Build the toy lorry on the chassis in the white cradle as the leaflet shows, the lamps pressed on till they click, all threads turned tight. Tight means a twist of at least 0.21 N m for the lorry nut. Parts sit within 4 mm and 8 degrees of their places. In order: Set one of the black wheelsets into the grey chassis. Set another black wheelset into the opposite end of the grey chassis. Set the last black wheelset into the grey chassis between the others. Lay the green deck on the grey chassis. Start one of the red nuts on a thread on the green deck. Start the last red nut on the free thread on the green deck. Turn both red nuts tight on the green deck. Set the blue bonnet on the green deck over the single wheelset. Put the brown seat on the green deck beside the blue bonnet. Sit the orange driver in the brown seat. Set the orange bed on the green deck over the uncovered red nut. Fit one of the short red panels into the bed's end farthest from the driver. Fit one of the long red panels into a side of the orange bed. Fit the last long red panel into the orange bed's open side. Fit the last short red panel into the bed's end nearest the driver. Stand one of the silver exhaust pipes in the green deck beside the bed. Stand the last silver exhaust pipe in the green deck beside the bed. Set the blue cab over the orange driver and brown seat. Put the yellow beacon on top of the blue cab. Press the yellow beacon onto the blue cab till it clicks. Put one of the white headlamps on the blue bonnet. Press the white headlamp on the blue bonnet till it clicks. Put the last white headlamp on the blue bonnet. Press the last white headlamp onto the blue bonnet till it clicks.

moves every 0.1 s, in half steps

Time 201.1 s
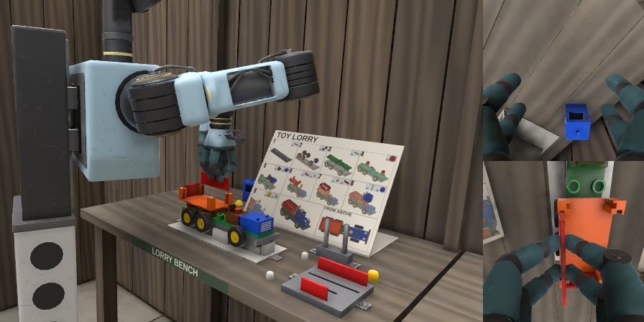C510 R489557511499600500431499428000t519492630i519507631m481507630r481493630e528490447 L477555586500600500511500599087t518552631i519448631m481449631r481552632e400508589

R500512498
R498512498
R498514498
R498514498
R498514498
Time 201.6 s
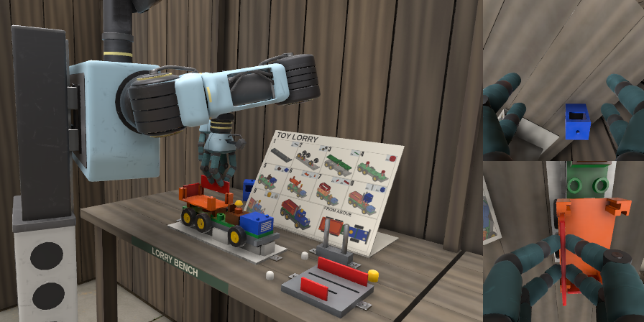C510 R489560512498600500430499428000t519492630i519507631m481507630r481493630e529492446 L477555586500600500511500599087t518552631i519448631m481449631r481552632e400508589

R498514498
R498514498
R500514498
R500514498
R500514498
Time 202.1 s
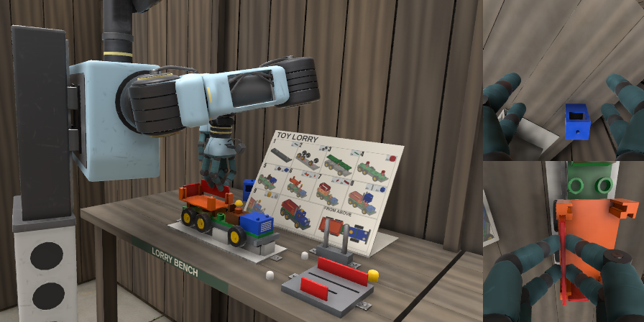C510 R489563512498600500430499428000t519492630i519507631m481507630r481493630e529493447 L477555586500600500511500599087t518552631i519448631m481449631r481552632e400508589

R498514498
R498514498
R498514498
R498510498
R498506498
